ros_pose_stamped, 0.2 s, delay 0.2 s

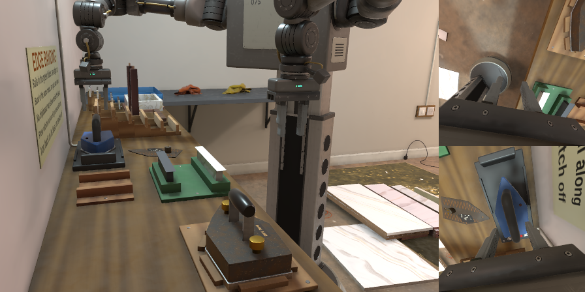R 453 -469 162, 0 0 -100, 81 -59 0, 56. L 397 209 171, 0 0 -100, 81 -58 0, 38. Camera 1179 590 367, -77 -58 -26, -60 80 1
right_pose: {position: {x: 0.4528, y: -0.4691, z: 0.1622}, orientation: {x: 0.891, y: 0.455, z: -0.001, w: 0.000}}
right_gripper: {position: 0.0555}
left_pose: {position: {x: 0.3968, y: 0.2092, z: 0.1714}, orientation: {x: -0.890, y: -0.456, z: 0.000, w: 0.000}}
left_gripper: {position: 0.0384}

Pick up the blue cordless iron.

right_pose: {position: {x: 0.4526, y: -0.4680, z: 0.1262}, orientation: {x: 0.895, y: 0.446, z: -0.001, w: 0.000}}
left_pose: {position: {x: 0.3968, y: 0.2092, z: 0.1713}, orientation: {x: -0.890, y: -0.456, z: 0.000, w: 0.000}}
